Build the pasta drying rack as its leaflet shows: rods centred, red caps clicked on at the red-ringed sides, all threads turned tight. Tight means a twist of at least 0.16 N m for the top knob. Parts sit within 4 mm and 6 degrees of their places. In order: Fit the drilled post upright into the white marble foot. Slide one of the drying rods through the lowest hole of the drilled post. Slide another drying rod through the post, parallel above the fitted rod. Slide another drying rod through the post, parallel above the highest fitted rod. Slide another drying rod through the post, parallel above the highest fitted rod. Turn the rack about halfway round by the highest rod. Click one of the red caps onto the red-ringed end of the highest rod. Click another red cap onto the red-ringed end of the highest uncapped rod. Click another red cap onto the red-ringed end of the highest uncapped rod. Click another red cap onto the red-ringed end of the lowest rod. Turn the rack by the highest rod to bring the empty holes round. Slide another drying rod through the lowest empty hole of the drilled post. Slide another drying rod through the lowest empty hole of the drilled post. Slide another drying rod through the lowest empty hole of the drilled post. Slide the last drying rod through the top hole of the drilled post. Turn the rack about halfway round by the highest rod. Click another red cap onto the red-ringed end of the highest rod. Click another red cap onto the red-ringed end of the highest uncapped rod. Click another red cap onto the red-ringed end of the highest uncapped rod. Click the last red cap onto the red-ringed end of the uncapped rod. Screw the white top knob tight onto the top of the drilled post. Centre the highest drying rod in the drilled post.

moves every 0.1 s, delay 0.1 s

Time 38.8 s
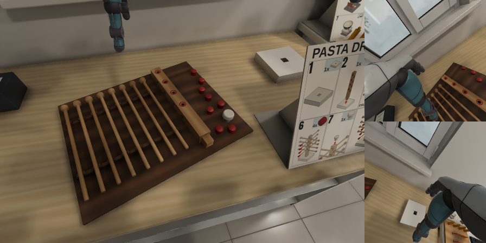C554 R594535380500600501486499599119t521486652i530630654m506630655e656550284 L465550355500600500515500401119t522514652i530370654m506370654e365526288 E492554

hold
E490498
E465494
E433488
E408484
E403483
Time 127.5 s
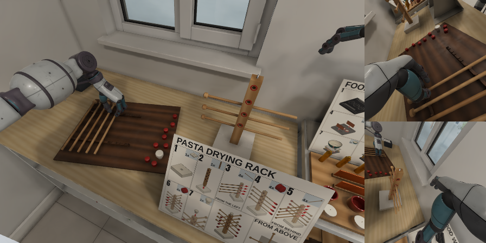C548 R614564350500600501462499592119t521456630i530660631m505660632e665539225 L415655408479598503403479513018t521461653i534423655m509423655e367584311 E517548

L497522497
L499516499
hold
hold
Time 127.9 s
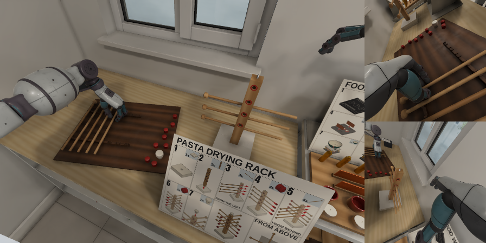C548 R614564350500600501462499592119t521456630i530660631m505660632e665539225 L414663407479598503403479513018t521461653i534423655m509423655e367587309 E517548

Lt500497500i500503500m500503500
Lt500494500i500506500m500506500
Lt500494500i500506500
Lt500495500i500507500m500506500
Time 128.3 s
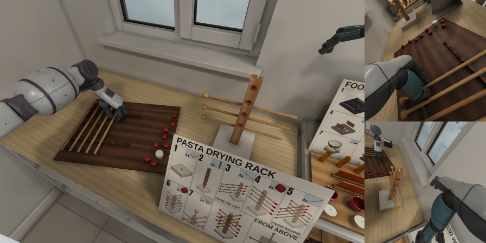C548 R614564350500600501462499592119t521456630i530660631m505660632e665539225 L414663407479598503403479513010t521458653i534427655m509427655e367587310 E517548

Lt500499500i500507500m500503500
Lt500496499i499503499m500502499
Lt501490496i498504497m499504497
Lt502483494i498506496m499506496
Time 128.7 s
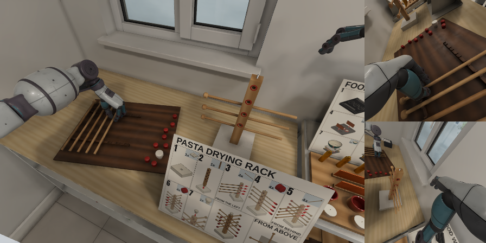C548 R614564350500600501462499592119t521456630i530660631m505660632e665539225 L414662407479598503403479513006t521457654i534430656m509430655e367587310 E517548

Li499507497m499507497
hold
hold
L501486500e496491501
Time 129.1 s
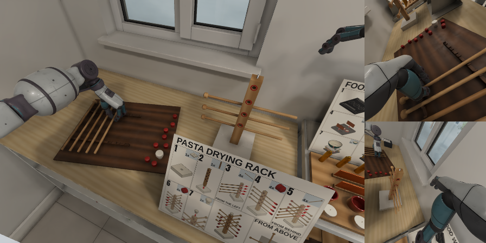C548 R614564350500600501462499592119t521456630i530660631m505660632e665539225 L414663407479598503403479513004t521455653i534430655m509430655e367587309 E517548

L502470500500499500500
L509452500500495500500
L518447498499491500500
L528444498500487500500
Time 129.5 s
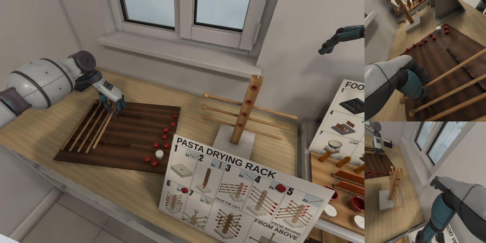C548 R614564350500600501462499592119t521456630i530660631m505660632e665539225 L416650407479598502403479509004t521455653i534430655m509430655e365583309 E517548

L534446498500484500500
L538449497500481500500
L539450497500480499500e500487506
L541451496500480499500e502488508
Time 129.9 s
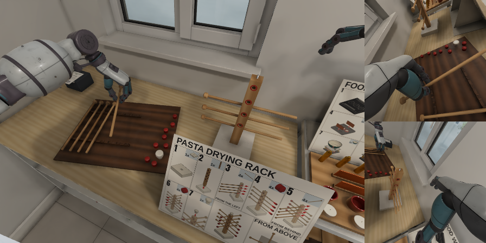C548 R614564350500600501462499592119t521456630i530660631m505660632e665539225 L430628406478598497403478486004t521455653i534430655m509430655e363577310 E517548

L543453496500479499500e506490511
L546457496499478500500e511494514
L548458497500477500500
L550461496500476500500
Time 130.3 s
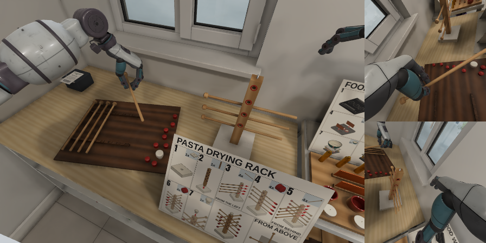C548 R614564350500600501462499592119t521456630i530660631m505660632e665539225 L447610404480598491412478458004t521455653i534430655m509430655e365573315 E517548

L553464496500474499500
L555469496500473499500
L557475495500472499500
L557482495500473500500
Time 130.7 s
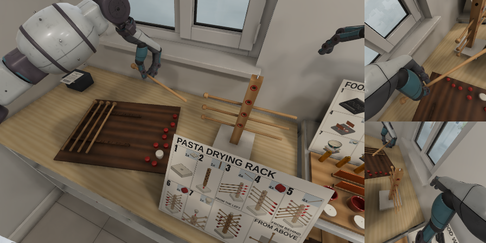C548 R614564350500600501462499592119t521456630i530660631m505660632e665539225 L469596402485598485432479430004t521455653i534430655m509430655e375573323 E517548

L555487494500476500500
L547493493500482500500
L536496491501489500500e525500514
L529498490501495500500
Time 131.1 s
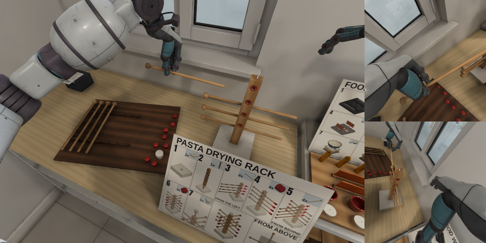C548 R614564350500600501462499592119t521456630i530660631m505660632e665539225 L489592399490598481456478413004t521455653i534430655m509430655e390574333 E517548

L526498488
L525501488
L521500491
L513500495
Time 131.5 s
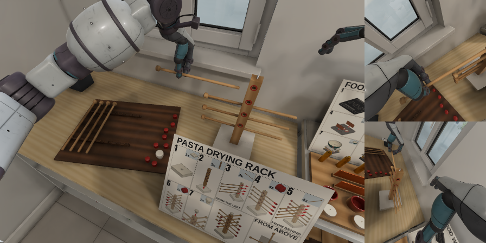C548 R614564350500600501462499592119t521456630i530660631m505660632e665539225 L500592395491598481459479411004t521455653i534430655m509430655e397575336 E517548

hold
hold
hold
hold
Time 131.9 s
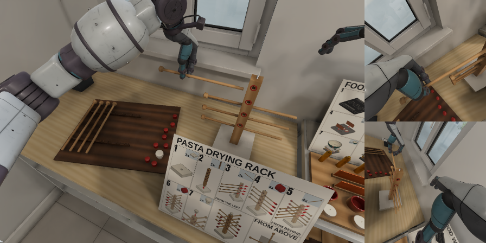C548 R614564350500600501462499592119t521456630i530660631m505660632e665539225 L502592394491598482458479412004t521455653i534430655m509430655e400575337 E517548

L501504501
L503506502
L505506501
L507502499
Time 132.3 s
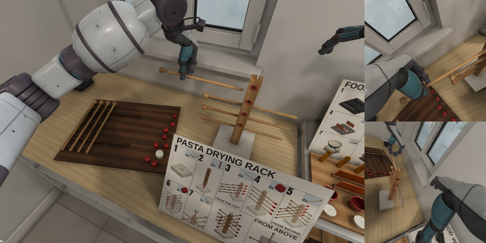C548 R614564350500600501462499592119t521456630i530660631m505660632e665539225 L503593395491598481458479412004t521455653i534430655m509430655e400576337 E517548

L509500496
L510500495
hold
L502500499t501486496i498508497m500507496
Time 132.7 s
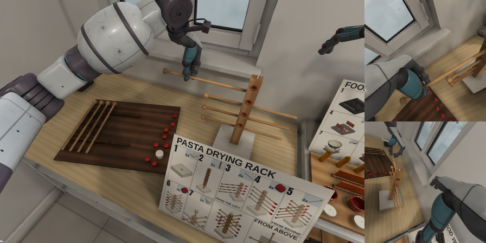C548 R614564350500600501462499592119t521456630i530660631m505660632e665539225 L506593393491598481458479412004t521455653i534430655m509430655e402577338 E517548

hold
hold
hold
L510498495500499501500
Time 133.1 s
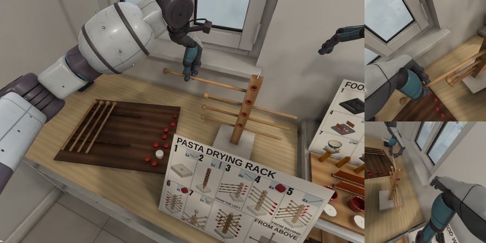C548 R614564350500600501462499592119t521456630i530660631m505660632e665539225 L506593393491598481458479412004t521455653i534430654m510430654e403577338 E517548

L522496489500499502500
L536496483
L544498480e533499512
L548500478
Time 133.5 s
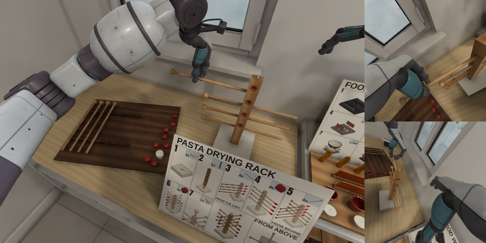C548 R614564350500600501462499592119t521456630i530660631m505660632e665539225 L516592389489598481460479411004t521455653i534430654m510430654e409577340 E517548

L548500477
L548499477
L547500478
L540500481
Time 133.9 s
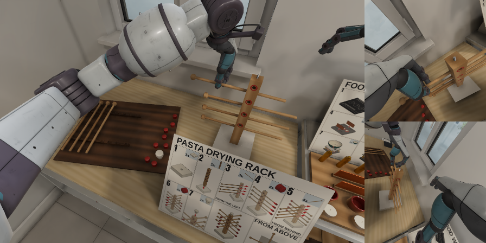C548 R614564350500600501462499592119t521456630i530660631m505660632e665539225 L535592379489598481460478411004t521455653i534430654m510430654e425577344 E517548

L530500486t501489496i499506498m499505498
L516500493t500496499i500502499m500502499
Lt500501500i500499500m500499500
L499500500
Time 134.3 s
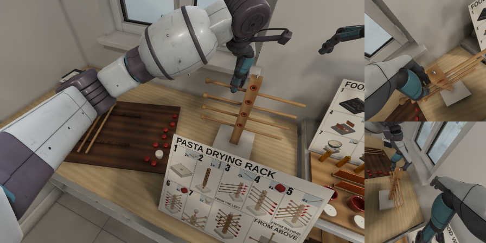C548 R614564350500600501462499592119t521456630i530660631m505660632e665539225 L546592375489598481460478411006t521456653i534430654m509430654e436578346 E517548

Lt500501500i500499500m500499500
Li500499500m500499500
Lt500503500i500497500m500497500
Lt500504500i500495500m500496500
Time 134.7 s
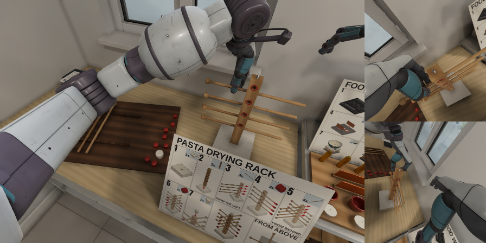C548 R614564350500600501462499592119t521456630i530660631m505660632e665539225 L546592375489598481459479411009t521458653i534428655m510428654e436578346 E517548

Li500496500
Lt500501500
Lm500499500
hold
Lm500499500
hold
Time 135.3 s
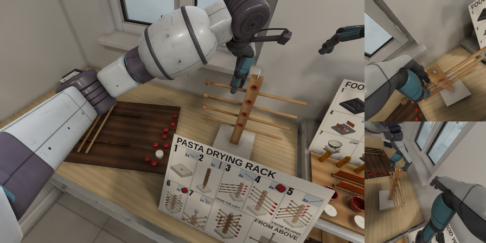C548 R614564350500600501462499592119t521456630i530660631m505660632e665539225 L546592375489598481459479411016t521461653i534423655m510424654e436578346 E517548

hold
Rt500500501i500499501
Rt501505506i500492508m500496504
Rt501514514i500484515m500489511
Rt501523518i500477519m500478519
Rt502523514i501479514m500475518
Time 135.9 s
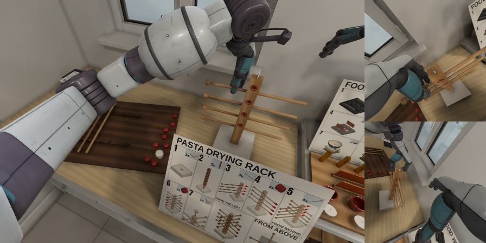C548 R614564350500600501462499592119t522464640i530650641m506654639e665539225 L546592375489598481459479411016t521461653i534423655m510423654e436578346 E517548

Rt503517509i500483509m500482512
Rt499510504i500490504m500490505
hold
hold
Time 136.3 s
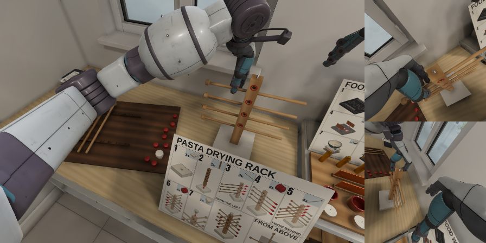C548 R614564350500600501462499592119t523486652i530630654m506632654e665539225 L546592375489598481459479411016t521461653i534423655m510423654e436578346 E517548

Rm500499500 L498486501e497484505
L493475503e490468508
L477474511e475469506
R497500500500499500500 L460488518
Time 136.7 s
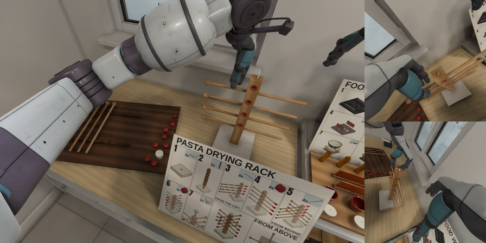C548 R614564350500600501462499592119t521487652i530630653m506631654e665539225 L544586376489598482459479411016t521461653i534423655m510423654e435572347 E517548

R485501504500491500500 L448496524500500500500
R472498509500482500500 L447497526t500502500i499499500m499498500
R461499512499475500500 L448504528502499499500t500503500i499497500m499497500
R457501513499472500500e488502541 L452512530503497498500e455504485
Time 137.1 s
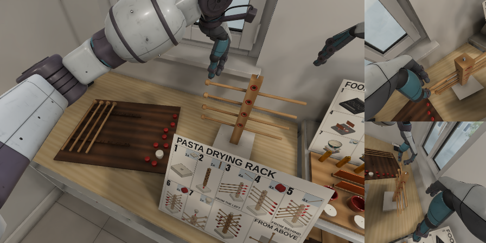C548 R607563352500600501447499585119t521487652i530630653m506631654e664540229 L524583385489598482459479411018t521461653i534423655m509423654e419568346 E517548

R454501514499470500500e486502544 L457526530505496497500m500499500e457509482
R454500514500470500500e483502547 L463539529506496497500e461516480
R453502513499470500500e480505549 L469552524506497497500e466523479
R454501514499470500500e476505550 L474556522505497497500e472523479
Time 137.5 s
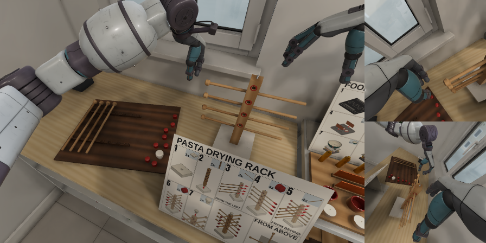C548 R589564358500600501418499557119t521487652i530630653m506631654e659541247 L508595397493599488463487408022t521463653i533421655m509421654e402572339 E517548

R454500514500470500500e473504551 L478558519505497498500e476523479
R454501514500470500500e470503551 L480560517505497498500e480523480
R455505513499471500500e467504550 L482563514504498498500e483523481
R459507512499473500500e467504545 L483562514504498498500
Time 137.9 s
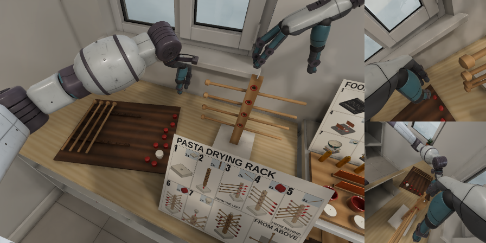C548 R571564363500600501402500518119t521487652i530630653m506631654e648543266 L499618404497600494466493406022t521463653i533420655m509421654e392581331 E517548

R470518509499481500500 L484562513504498498500
R483530505500489500500 L486562512503498498500
R494538501500496500500 L490558509503499498500
R500538500e501516497 L494548506
